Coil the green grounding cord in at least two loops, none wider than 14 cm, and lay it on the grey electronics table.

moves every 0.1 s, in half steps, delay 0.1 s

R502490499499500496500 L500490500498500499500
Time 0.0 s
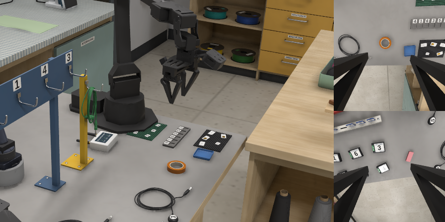C524 R436645415499600500549500587066 L519643594499600501549499587066

hold
L498490499498498501500
L489488499499492504500
L475486498502482514496
L456482499504468524500
L441480497507456535496
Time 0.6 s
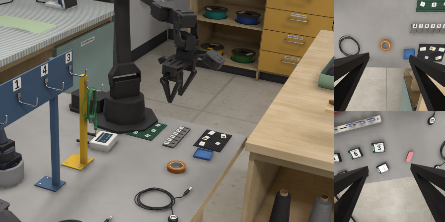C524 R436645415499600501549500587066 L516643594495600502544500590062

L429478496509446543500
L422478496510442547496
L420476496511440549500
L420476494511440551497
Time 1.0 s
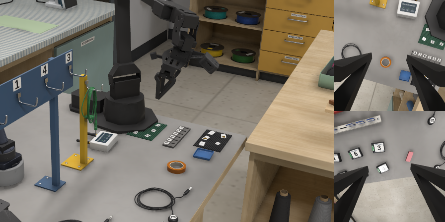C524 R436645415499600501549500587066 L505641594472596503516501599054

L419478498512440553500
L417478499512438553496
L418474501511440551500
L416468501509440549497
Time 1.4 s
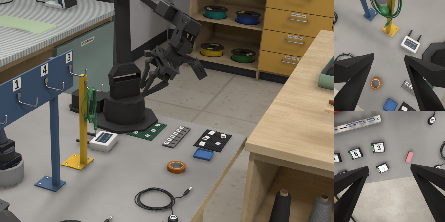C524 R436645415499600501549500587066 L493639593446584497482492598047

L416466501507438550500
L417468499506438548497
L421470500508440546500
L430472500507446542500
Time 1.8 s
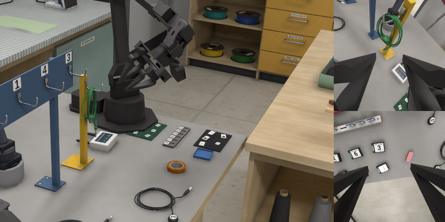C524 R436645415499600501549500587066 L480636593429567481455476586042

L444476500502458532500
L461480500500470523500
hold
L485488500
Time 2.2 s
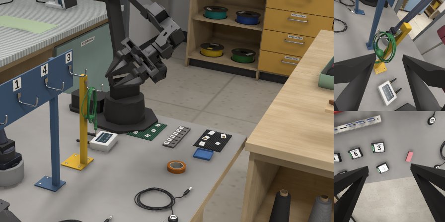C524 R436645415499600501549500587066 L472634593424555467442463573042

hold
hold
hold
L490496501498500499497
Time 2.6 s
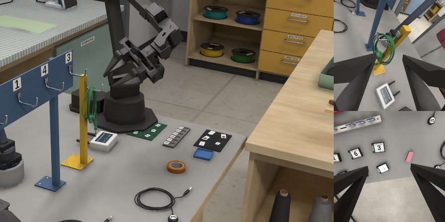C524 R436645415499600501549500587066 L471634593423554466441462572042

L483500498498502499500
L472512495498504499500
L461522492498508499500
L451530488499510498500
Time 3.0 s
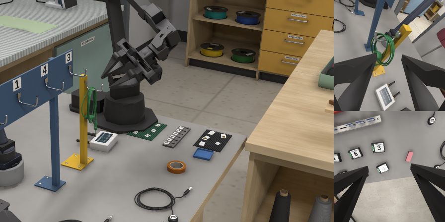C524 R436645415499600501549500587066 L469635592423555467442462572039

L451534486499510498500
L457530486502508499497
L468522488
L480512493501504502500
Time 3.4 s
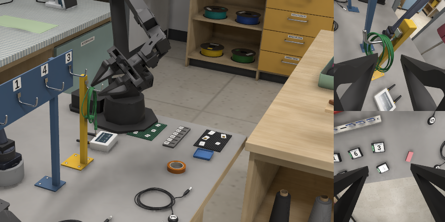C524 R436645415499600501549500587066 L463640590423556471445463575036

L488506495
hold
L497500497498500501465
L498500499
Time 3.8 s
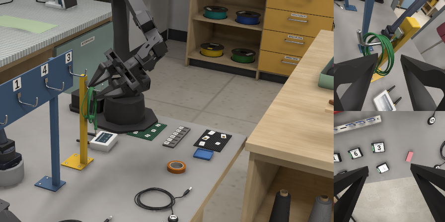C524 R436645415499600501549500587066 L461641590422556472446463576031

hold
hold
L498498499
hold
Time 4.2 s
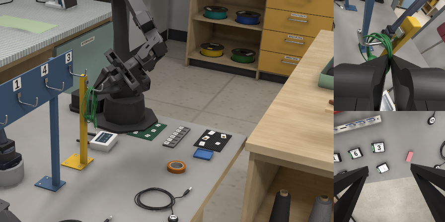C524 R436645415499600501549500587066 L461641590422556472446463576002

hold
hold
hold
hold
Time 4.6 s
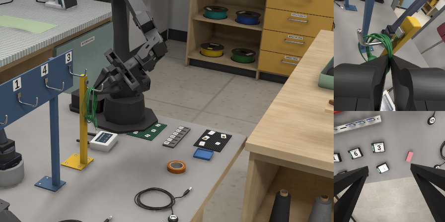C524 R436645415499600501549500587066 L461641590422556472446463576002

L499486498
L502474499
L506450498
L514426496
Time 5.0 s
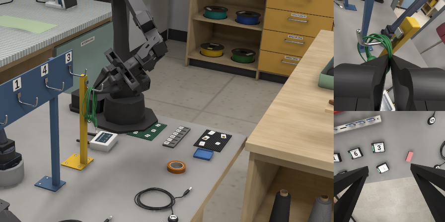C524 R436645415499600501549500587066 L461641590422556473446462575002

L529414492
L548418487
L573438477495500497500
L590468466501498498500
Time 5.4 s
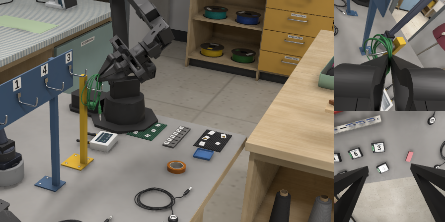C524 R436645415499600501549500587066 L465630589422556473447462576002

L588508465514498492500
L573544471529498484500
L545580484547496475500
L523604492560496470500
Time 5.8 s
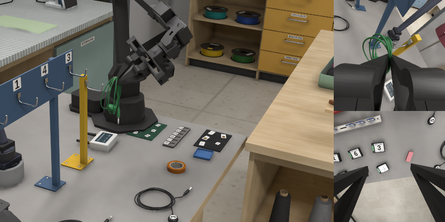C524 R436645415499600501549500587066 L478633585425562478444457571002

L507620496568496466500
L503624497569496463500
L501626496567496464500
L504624493561498465500
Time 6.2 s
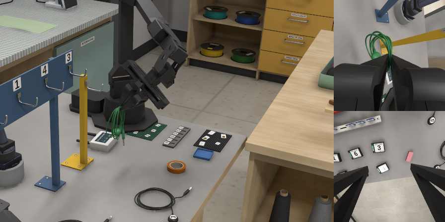C524 R436645415499600501549500587066 L480652585437578503433444549002

L513620488547500473500
L525612483532500481500
L543596474
L558580468
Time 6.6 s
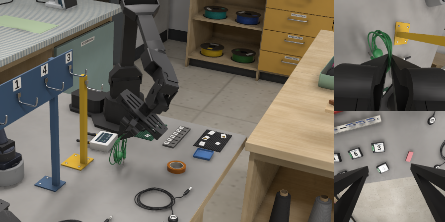C524 R436645415499600501549500587066 L482671584448582525425442533002

L568568466
L569560465
L564556469
L556550471
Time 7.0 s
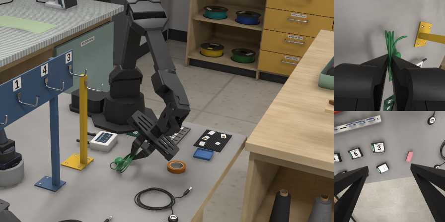C524 R436645415499600501549500587066 L491683580449582527425442532002

L545540476
L534528479
L523514484
hold
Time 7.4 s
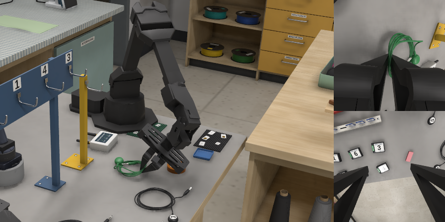C524 R436645415499600501549500587066 L497690578449582527425442532002

hold
hold
hold
hold
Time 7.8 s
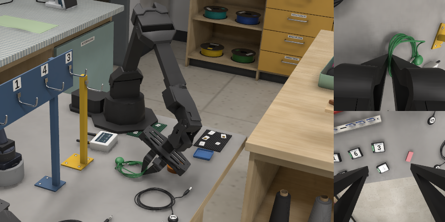C524 R436645415499600501549500587066 L497691578449582527425442531002

hold
hold
hold
hold
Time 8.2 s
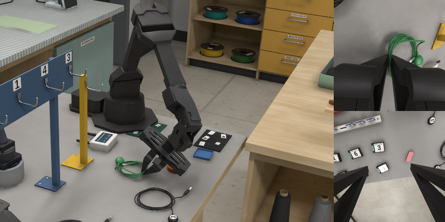C524 R436645415499600501549500587066 L497691578449582527425442531002

hold
hold
hold
hold
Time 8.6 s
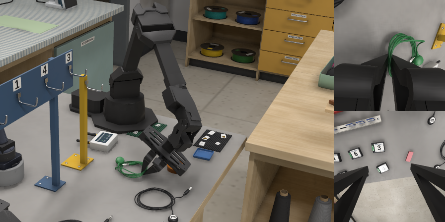C524 R436645415499600501549500587066 L497691578449582527425442531002

L502488493
hold
hold
hold
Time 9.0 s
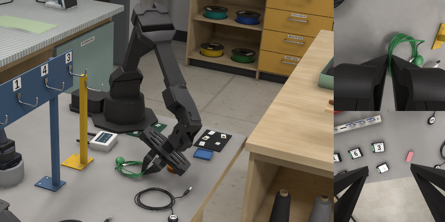C524 R436645415499600501549500587066 L497691578449582527425442531002

hold
hold
hold
hold
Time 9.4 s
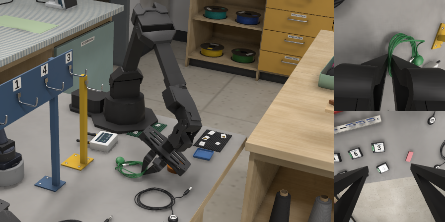C524 R436645415499600501549500587066 L497691578449582527425442531002

L502488493496500499518
hold
hold
hold
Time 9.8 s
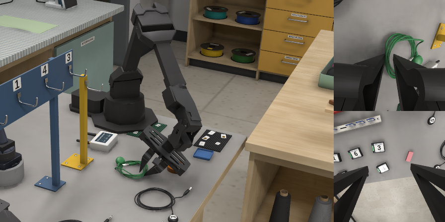C524 R436645415500600501549500587066 L497690578448581527425441532016

L508492492495498495504
L513490488
L521484484495498495505
L532468479
